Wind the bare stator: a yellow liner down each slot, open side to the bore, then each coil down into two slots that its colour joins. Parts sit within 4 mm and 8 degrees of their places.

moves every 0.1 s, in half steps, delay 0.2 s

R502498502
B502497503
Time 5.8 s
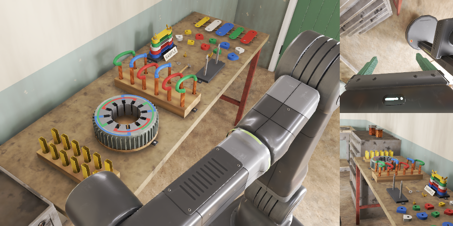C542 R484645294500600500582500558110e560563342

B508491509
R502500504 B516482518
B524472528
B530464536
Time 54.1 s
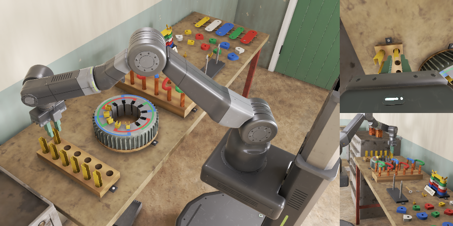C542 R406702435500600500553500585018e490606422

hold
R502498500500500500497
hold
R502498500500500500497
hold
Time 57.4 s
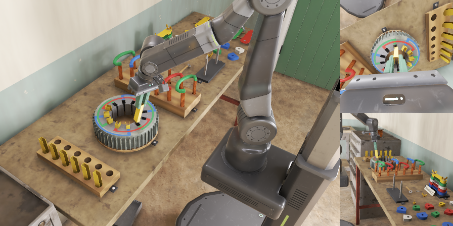C542 R482680449481598501427487433013e559562427

hold
hold
R502498500
R502500500
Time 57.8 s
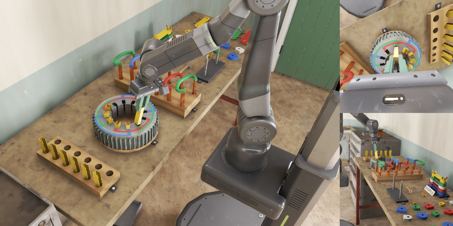C542 R482682449481598501427487433013e558563427

R500506500
R502508500502500498500
R506506498
R504504498500500496500
R496504500499500488500
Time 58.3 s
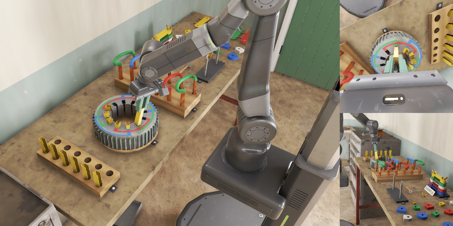C542 R482683449482598502427488433013e557563427

R494506502497500486500
R496504502499498492500
hold
R502498500500500500500
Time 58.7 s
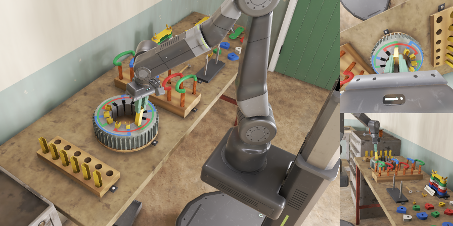C542 R481684449489599501427492432013e553564427

hold
R498506502500500494500
R490516501499500484500
R486534501499500480500
R490552501499500486500
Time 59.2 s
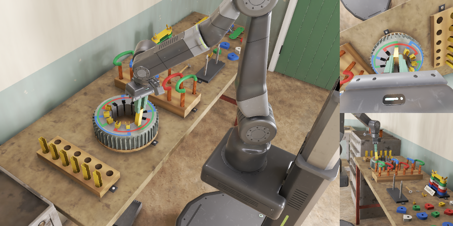C542 R481685449492600501427494432013e548565427

R496558502
R502552500
R502538500
R502522500
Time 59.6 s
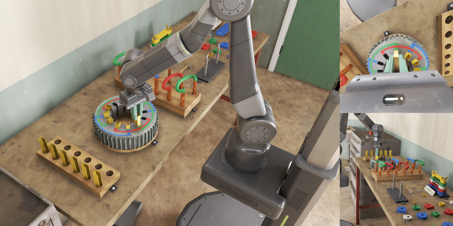C542 R478696449501600500426501432013e536569428

R502510500500500500511
hold
hold
hold
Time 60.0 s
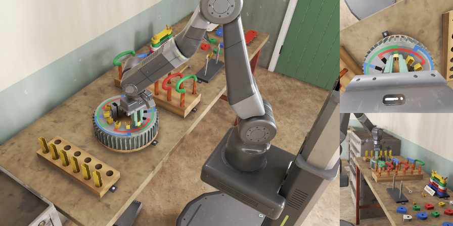C542 R479701449501600500426501432013e533570429

hold
hold
R502484500
R500470500
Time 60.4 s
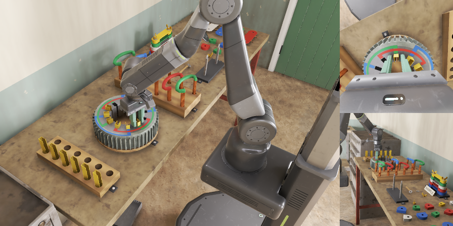C542 R479700449501600500426501432024e533570429

R498458496
R495458486500498500500
R486470465500494500500
R476488442500492500500
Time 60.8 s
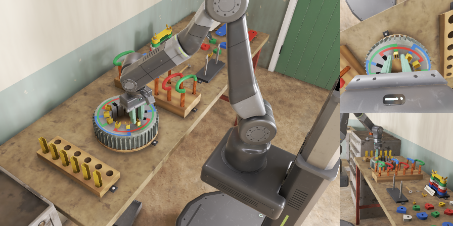C542 R478694449501600500426500432024e539568428

R462498417500490500500
R453500399500488500500
R452500388500486500500
R452500388498486502500
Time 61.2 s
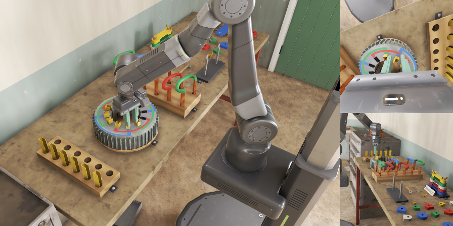C542 R471691434501600500431501428024e536569421

R450500388498486502500
R451498390498486500500
R453498397500486500500
R458500407500488502500
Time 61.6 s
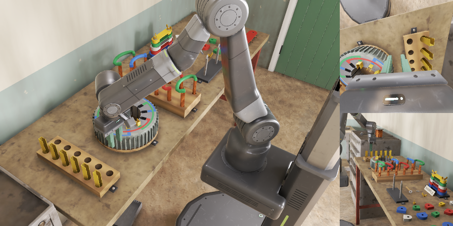C542 R460691410501600500439501421024e530573411

R469510430498490502500
R481520455
R492534477
R498542494500498500494
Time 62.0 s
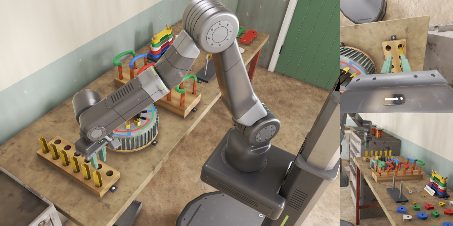C542 R452693392500600500446501416024e524578403

R502536502
R502524502
R502512500
hold
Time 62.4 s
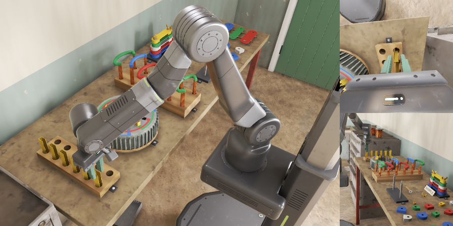C542 R451701390501600501447501415023e520581401

hold
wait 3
R502498502500500502497
hold
hold
